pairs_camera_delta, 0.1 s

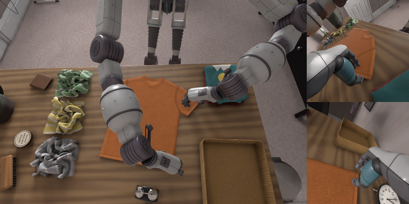R 68 276 759, 5 41 91, 91 36 -21, 39, tips 22 28 153, 30 87 155, 6 87 155. L 214 3 886, 7 40 92, 99 6 -10, 36, tips 21 -30 153, 30 -86 155, 6 -86 154. Base. Camera 1641, -6 -41 -91

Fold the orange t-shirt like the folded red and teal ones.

R: position x=+1 y=+2 z=+6 grip=-6 thumb thumb_x=+0 thumb_y=+3 thumb_z=+0 index index_x=+0 index_y=-2 index_z=+0 middle middle_x=+0 middle_y=-2 middle_z=+0 | L: position x=+0 y=+1 z=+3 grip=-1 thumb thumb_x=+0 thumb_y=+0 thumb_z=+0 index index_x=+0 index_y=+1 index_z=+0 middle middle_x=+0 middle_y=+0 middle_z=+0 | base forward=+0 left=+0 turn_left=+0.0
